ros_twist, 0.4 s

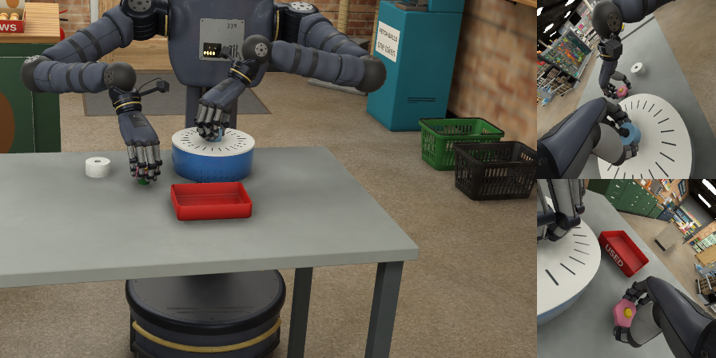R 561 -205 30, 0 0 -100, 90 44 0, 48, tips 14 15 124, 21 77 125, 4 78 126, -12 70 122, -28 72 109. L 466 -45 94, 0 0 -100, -50 86 0, 33, tips 15 -22 124, 21 -70 125, 4 -70 125, -12 -66 122, -27 -67 109. Base. Camera 2189 -208 692, -91 16 -38, 15 99 7

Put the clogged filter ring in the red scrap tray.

right_twist: {linear: {x: 0.000, y: 0.000, z: 0.000}, angular: {x: 0.00, y: 0.00, z: 0.00}}
right_gripper: {position: 0.075}
right_thumb: {thumb_x: 0.000, thumb_y: -0.040, thumb_z: 0.000}
right_index: {index_x: 0.000, index_y: 0.044, index_z: 0.000}
right_middle: {middle_x: 0.000, middle_y: 0.041, middle_z: 0.000}
right_ring: {ring_x: 0.000, ring_y: 0.056, ring_z: 0.000}
right_little: {little_x: 0.000, little_y: 0.049, little_z: -0.002}
left_twist: {linear: {x: 0.000, y: 0.001, z: 0.070}, angular: {x: 0.00, y: 0.00, z: 0.00}}
left_gripper: {position: 0.017}
left_thumb: {thumb_x: 0.000, thumb_y: -0.009, thumb_z: -0.003}
left_index: {index_x: 0.000, index_y: 0.008, index_z: -0.003}
left_middle: {middle_x: 0.000, middle_y: 0.006, middle_z: -0.002}
left_ring: {ring_x: 0.000, ring_y: 0.004, ring_z: 0.000}
left_little: {little_x: 0.000, little_y: 0.003, little_z: 0.000}
cmd_vel: {linear: {x: 0.000, y: 0.000}, angular: {z: 0.000}}
